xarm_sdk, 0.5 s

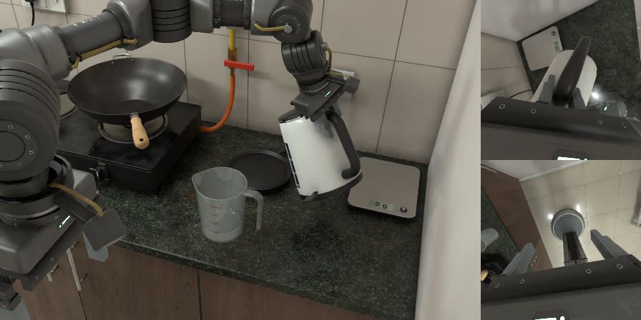R 387 31 471, 0 0 -100, 0 -100 0, 110. L 551 729 273, 33 23 -91, -45 -81 -37, 25. Camera 665 -226 893, -26 75 -60, 94 33 0
right.set_servo_cartesian([387.2, 31.3, 471.0, 179.9, 0.0, 0.0])
right.set_gripper_position(850)
left.set_servo_cartesian([550.9, 728.8, 272.9, -158.0, -9.6, -32.7])
left.set_gripper_position(191)

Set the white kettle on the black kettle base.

right.set_servo_cartesian([385.9, 29.6, 471.5, 180.0, 0.0, 0.0])
left.set_servo_cartesian([483.6, 775.2, 240.5, -155.7, 13.0, -31.5])
left.set_gripper_position(4)
